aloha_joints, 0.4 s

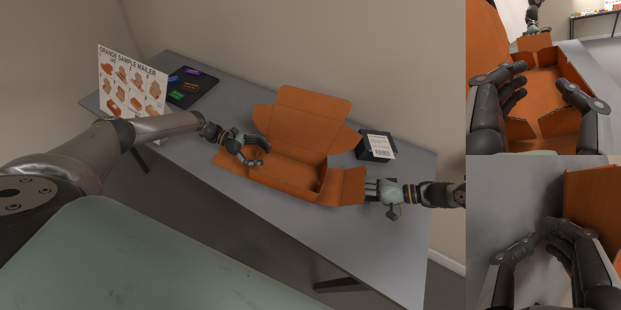R joints 75 47 -115 67 -25 50 37, 571 -232 29, -1 79 -62, 0 62 79, 3, tips 0 -12 145, 23 9 147, 0 10 147, -23 9 146. L joints 51 40 -79 62 -35 65 102, 549 103 93, -5 -100 -8, -97 7 -23, 41, tips 0 27 144, 23 -31 147, 0 -32 147, -23 -32 147. Torso joints 754. Base. Head 24 54. Camera 118 28 691, 53 24 -81, 41 -91 0
[0.886, 0.701, -1.373, 1.078, -0.618, 1.133, 1.780, 0.32, 0.000, 0.027, 0.144, 0.023, -0.031, 0.147, 0.000, -0.032, 0.147, -0.023, -0.032, 0.147, 1.302, 0.827, -1.999, 1.162, -0.438, 0.874, 0.638, 0.03, 0.000, -0.012, 0.145, 0.023, 0.009, 0.147, 0.000, 0.010, 0.147, -0.023, 0.009, 0.146, 0.754, 0.000, 0.000, 0.000, 0.420, 0.949]

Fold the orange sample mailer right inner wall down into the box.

[0.868, 0.680, -1.386, 1.034, -0.597, 1.165, 1.757, 0.37, 0.000, 0.032, 0.144, 0.023, -0.031, 0.147, 0.000, -0.032, 0.147, -0.023, -0.032, 0.147, 1.361, 0.862, -1.966, 1.281, -0.487, 0.807, 0.679, 0.26, 0.000, -0.027, 0.145, 0.023, 0.026, 0.147, 0.000, 0.026, 0.147, -0.023, 0.025, 0.146, 0.753, 0.000, 0.000, 0.000, 0.418, 0.950]
